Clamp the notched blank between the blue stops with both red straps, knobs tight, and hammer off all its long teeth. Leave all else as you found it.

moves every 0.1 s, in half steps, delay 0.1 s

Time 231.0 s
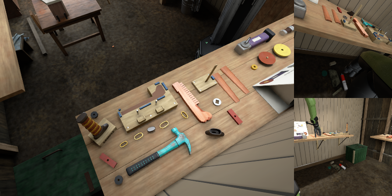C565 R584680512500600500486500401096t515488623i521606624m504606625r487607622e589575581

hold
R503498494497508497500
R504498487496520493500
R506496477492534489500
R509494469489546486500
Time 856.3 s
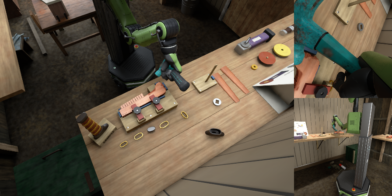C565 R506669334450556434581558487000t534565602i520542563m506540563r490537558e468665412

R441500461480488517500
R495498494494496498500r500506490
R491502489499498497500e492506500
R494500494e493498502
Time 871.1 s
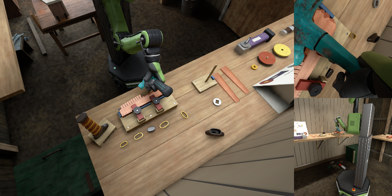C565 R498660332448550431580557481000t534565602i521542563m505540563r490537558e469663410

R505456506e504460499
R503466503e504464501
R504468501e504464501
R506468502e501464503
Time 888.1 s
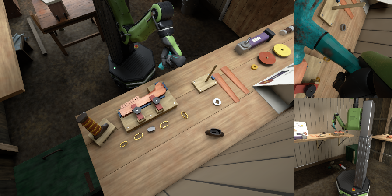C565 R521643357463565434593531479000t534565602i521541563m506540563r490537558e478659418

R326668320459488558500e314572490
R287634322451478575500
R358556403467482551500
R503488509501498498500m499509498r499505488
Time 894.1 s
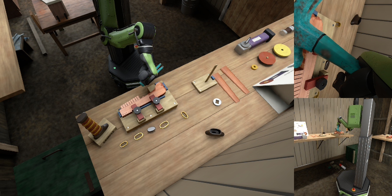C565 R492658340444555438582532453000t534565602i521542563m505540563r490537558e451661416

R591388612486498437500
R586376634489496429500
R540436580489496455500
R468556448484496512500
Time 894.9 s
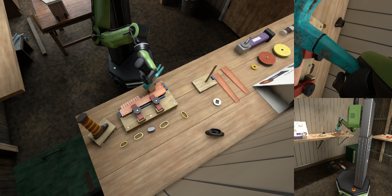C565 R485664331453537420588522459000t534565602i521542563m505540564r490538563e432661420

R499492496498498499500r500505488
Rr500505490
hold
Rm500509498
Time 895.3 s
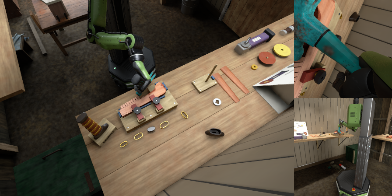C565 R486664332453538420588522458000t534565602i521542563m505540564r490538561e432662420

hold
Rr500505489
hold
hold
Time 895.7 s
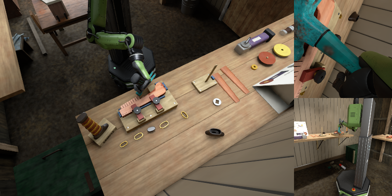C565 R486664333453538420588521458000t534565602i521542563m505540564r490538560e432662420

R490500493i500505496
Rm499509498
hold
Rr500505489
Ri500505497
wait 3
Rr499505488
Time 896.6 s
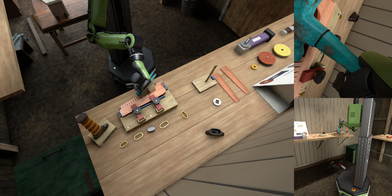C565 R486664333453538420588521458000t534565602i521542563m505540563r490537560e432662420

hold
R486498491
Ri500504497
Rm500509499
hold
hold
R488500492
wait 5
Ri500505498r500506488
hold
R488500492
hold
hold
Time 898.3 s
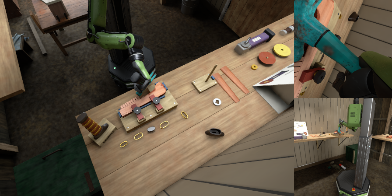C565 R486663333453538420588521458000t534565602i521542563m506540563r490537559e432662420

R488500492
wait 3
R497492501501498498500
R550448555506504466500e524506503
R602396616515510433500e570520503
R625366665520512414500m499510500r499506491e610528505
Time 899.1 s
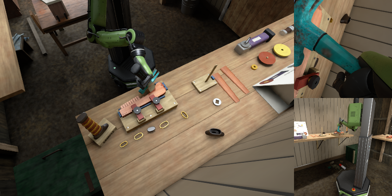C565 R495655343461551424590503456000t534565602i521542563m506539563r491537557e438663421

R597374652521508425500e603514507
R505486525502502488500e497506501
R405606374482494557500e387492494
R324672305474486597500r499506491e323470495
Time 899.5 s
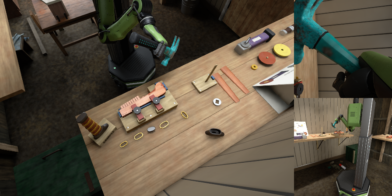C565 R499650350465554424589493454000t534565602i521542563m505539563r490537558e438663421

R285662317475478601500r499506492e327444498
R368584413e401464501
R504492501501498498500i500504496r499506486
Rr500506489e482484492
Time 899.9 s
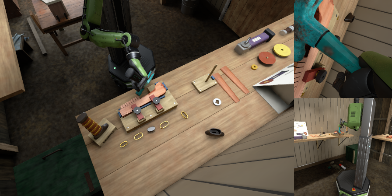C565 R483664335456537418590515459000t534565602i521542564m505540564r490537560e425659421

Re489496494
Re492510493
Ri500504496m500509498e490508493
R487498490501498504500
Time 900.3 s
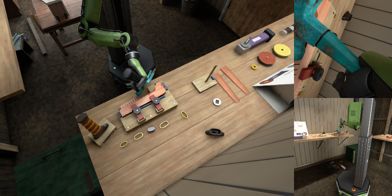C565 R483662333458538418590513459000t534565602i521542563m505540564r490537560e423656421

Re488492498
Re489500496
R485498493
Rr499506489
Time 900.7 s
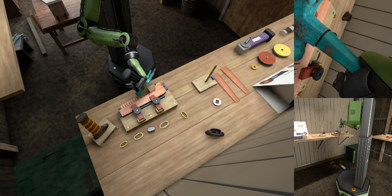C565 R483662333458538418591513460000t534565602i521542563m505540564r490537560e423654422

R488498492501498504500i500503496
R488498492
Re492494498
Re491500495
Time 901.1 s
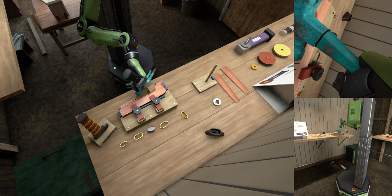C565 R483662333459539418591513460000t534565602i521542563m505540564r490537560e422652422

Re494512494
Ri499503496e494512494
Rm500509498e494510494
Re494510494
R486498491501498504500
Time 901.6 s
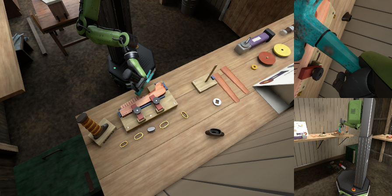C565 R483662333459539418591513460000t534565602i520542563m506540564r490537560e422652422

R484496491503498505500
hold
R488500492501498504500
Ri500503496
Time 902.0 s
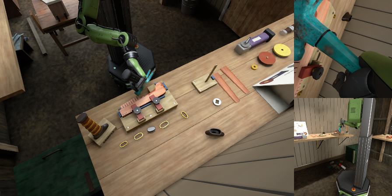C565 R482661333459540418591513461000t534565602i520542563m506540564r490537560e422650423

R488498492
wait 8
Rm499509499
hold
Ri500504496
hold
hold
hold
hold
hold
hold
R557450547508502475500
R621400603515504446500
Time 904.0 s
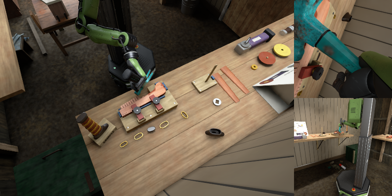C565 R483661334459540418591513461000t534565602i520542563m505540564r490537559e424651423

R648356643518502430500m500510499
R618372639517498440500
R523480528502494494500r500506492
R421608396485488556500
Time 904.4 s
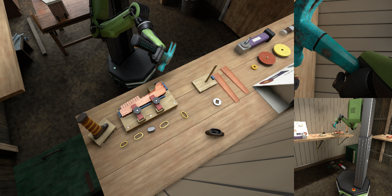C565 R507639357478560423589481459000t534565602i520541563m505539563r490537557e440656424

R341674331476484589500i500505497r499506493
R305662345478478591500
R323620390482478576500m500510500e398452499
R442540478498496527500r499506487e466494500
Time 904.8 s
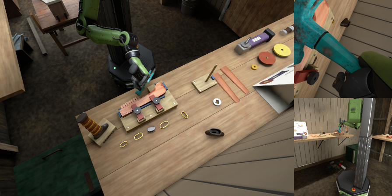C565 R482663332466531411593521471000t534565602i520542564m505541566r490538566e417648425

R544448493500500479500e518498491 B500500499
Re529498494
R533464516499498491500m499510500
Ri501506497m499510501r500505492
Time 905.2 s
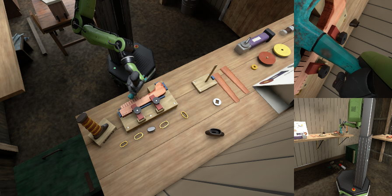C565 R481665331465534413593522471000t534565602i520541562m506539562r490538558e420648425

R513484506497498497500
Ri501506497
R493506487503500497500
R521476513508506482500m500511502r500505493
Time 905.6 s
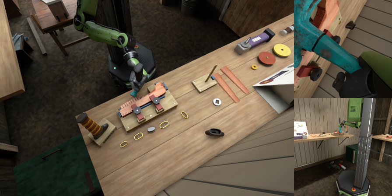C565 R484662333466531411593521471000t535565602i521541562m505539562r490538558e420648424

R582416558515514452500i500507498
R625362594520518429500
R624344619525518422500
R553422565515510459500
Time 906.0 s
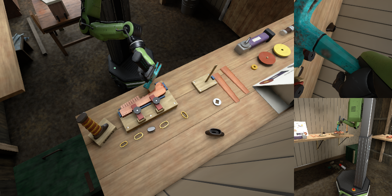C565 R501645346472551419592492463000t535565602i521542564m506540563r491538558e436651423

R445564455494494525500m499510501
R353670367480482577500r499505492
R297674354475474591500
R282638374479470588500i500506495
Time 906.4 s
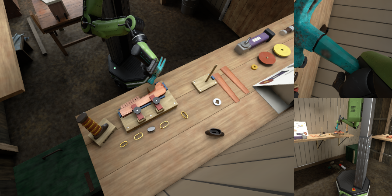C565 R486658334465538414594510467000t534565602i521542564m505540563r490538559e417645423

R383574453494486546500
R511500497506502495500
hold
R536466511
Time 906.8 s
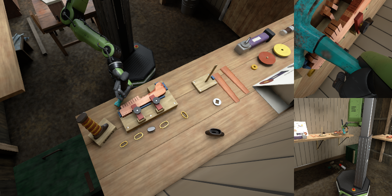C565 R472663325466524409593526473000t534565602i520541562m505540564r490538558e412641422

hold
Rm500510499
R500500492503498499500
R500488500503498499500
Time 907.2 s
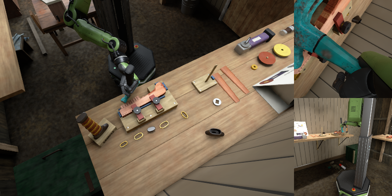C565 R474660326467523409593525472000t534565602i520541563m505540565r490538558e412641422

R501466515501500498500r499505494e487482494
R508438521499508497500m500509498e493486487
R514434530504518495500m500509497e515506486
R532440525513528492500e569534486
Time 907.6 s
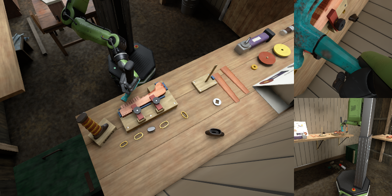C565 R475652329464523410592524469000t534565602i521542563m505540566r490538558e412637420

R555456519529536488500e631554485
R581462528540530487500e669548484
R602454541546518487500m500509496e675518484
R605448552543506489500e662496486
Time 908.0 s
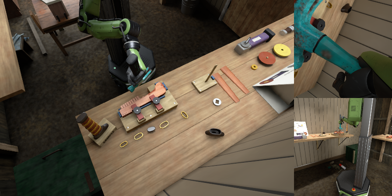C565 R486643333447542426585525454000t534565602i521542563m505540565r490538558e441644417

R600440557538498491500m500508496
R581446551532494493500
R561456538523494495500
R538474525514496496500
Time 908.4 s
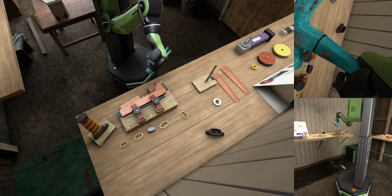C565 R503634344450560438586532461000t534565602i521542563m505540564r490538558e464639416

R519486512508498496500
hold
Rr500505494
hold
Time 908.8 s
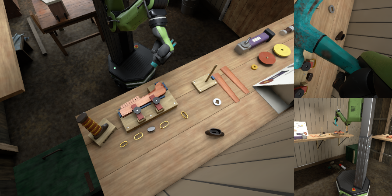C565 R506632346451562439587532463000t534565602i521542563m505540564r490538558e466638416

hold
hold
R510494503503498497500
hold
R510496503m500508497
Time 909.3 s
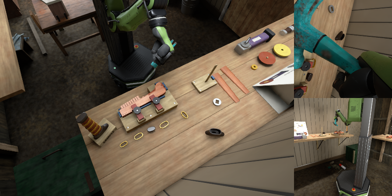C565 R506632346451562439587532463000t534565602i521542563m505540564r490538558e466638416

hold
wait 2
R507502504e506508500
R507518504r499505494e506522500
R507534504e506536500
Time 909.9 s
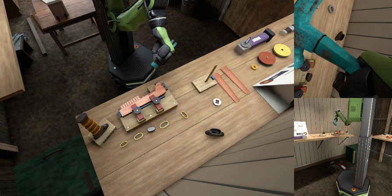C565 R506633346451562439587532463000t534565602i521542563m506540564r490538558e467640416

R506546502e504544501
R505554504e501550503
R505550504i500506495e503548503
R507542504e506544502
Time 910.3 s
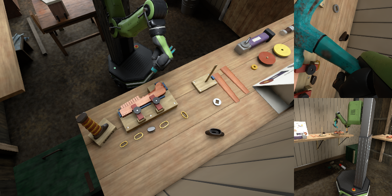C565 R506644345451562439587532463000t534565602i521542563m506540564r490538558e466651416

R507538504e506542500
R507538504e508542501
R507536504e508540501
R507526504e511534497
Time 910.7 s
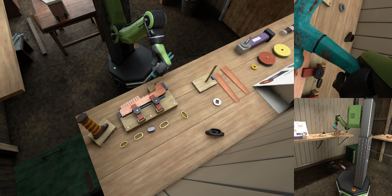C565 R506654345451562439587532463000t534565602i521542563m506540564r490538558e466660416

R507510504
hold
hold
hold
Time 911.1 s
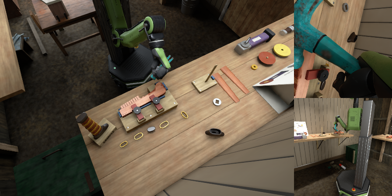C565 R506656345451562439587532463000t534565602i521542563m506540564r490538558e467663416

hold
R557428553518516464500
R584380585525528441500
R515462505502512480500
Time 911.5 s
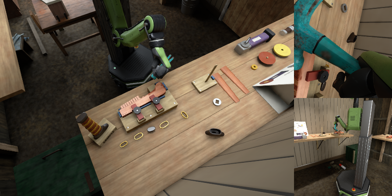C565 R512649351457572446588521458000t534565602i521542563m506540564r490538558e476657416

R402608385472488542500
R305680315460474582500
R268662317461468590500
R400558431483484541500
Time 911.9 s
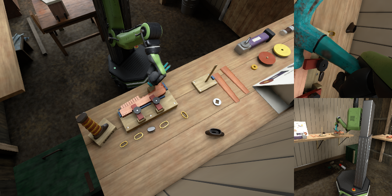C565 R489666328444545431582539458000t534565602i521542563m506540564r490537560e449665414

R505492506498498499500m499508496r499505488
R490496491r499505491
hold
hold
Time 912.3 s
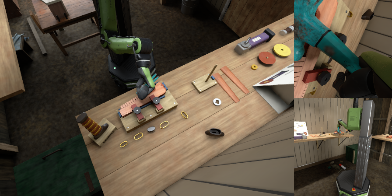C565 R488666328443544431582538457000t534565602i520542563m505540563r490538561e449665414

Rr499505490
R497496497499496502500
R549458537510502480500i501505496m499508498r500505489
R614408591525512453500
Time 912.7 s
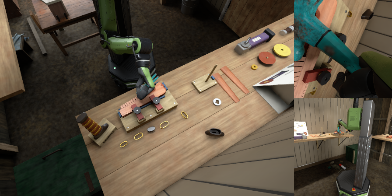C565 R488666328443545431582538457000t534565602i520542563m505540563r490538561e450665414

R653360640534516437500
R646346657538512440500m500509499
R548452555514500483500i500505496r499506492
R426602410484484539500m500509500
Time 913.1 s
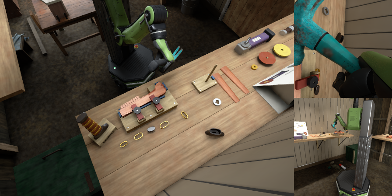C565 R516641355461576448588514454000t534565602i521542563m505540562r490537558e475656415

R327686324465474577500
R280668319461468589500
R355584402476478557500r499506493e374518502
R503490511503500499500
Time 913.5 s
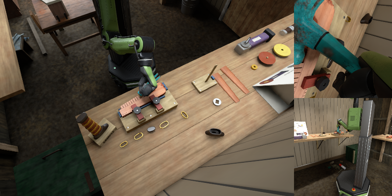C565 R488667328443545431581541459000t534565602i521542563m506540564r490537561e451664414

Ri499504496
R488500490m499509499
R493498496r500506490e491502501
Re492510499
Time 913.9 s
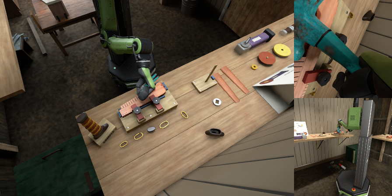C565 R488666328443545431582540458000t534565602i520542563m505540564r490537560e450663415

hold
hold
R503494503503498499500
R560452550514506475500
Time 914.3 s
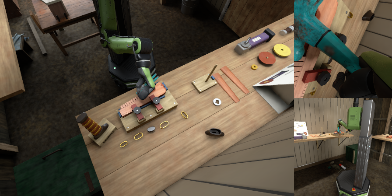C565 R488666328443545431582540458000t534565602i520542563m505540564r490537560e451664414

R623402604527514448500r500506490
R658358650535516436500i500504496e649454507
R634362649534512446500e639446510
R526478531509498492500
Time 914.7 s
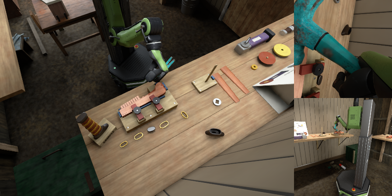C565 R508651345454568443587522455000t534565602i520542563m505540563r490537558e468658415

R407604389476484543500
R316676318461474578500
R273660321459468590500r499506492
R384566423479480548500m500510500
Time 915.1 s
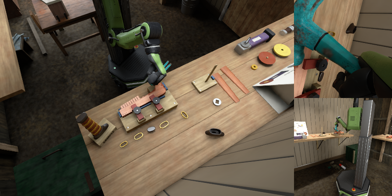C565 R489666328444545430582540460000t534565602i520542563m505540563r491537559e449665414

R505492506500498500500r499505487
Rr499506490
R490498491
R495498496
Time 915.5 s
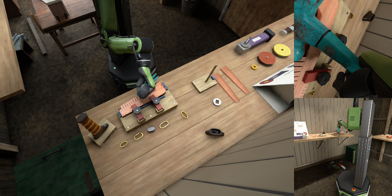C565 R488666328443544430582540458000t534565602i520542563m505540564r490537560e450664414

hold
R499496497498496499500m500509498
R549460538511504478500
R613410592526514452500
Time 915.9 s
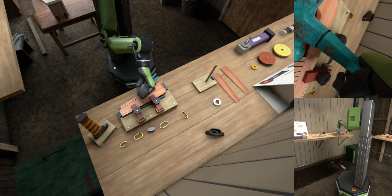C565 R489665329443545431582539458000t534565602i520542563m506540564r490537559e453664414

R657362642535516436500
R652348659538514439500
R550450555514500481500
R422592408480486536500e413544496
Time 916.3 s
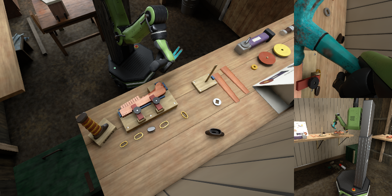C565 R517642355461576448588514455000t534565602i520541563m506539563r490537558e476656415

R320680319463474578500m499510500r499506492
R273668315458466592500
R369584410477478553500r499506493e384520503
R503490509503500499500i500504497r499506486
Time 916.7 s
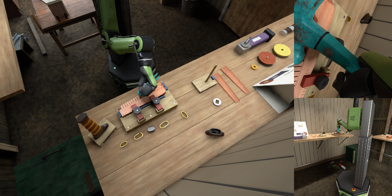C565 R488666328443544431581542460000t534565602i520542563m505540565r490537562e451664415

Rr500506490
R489498488
R493498496
hold
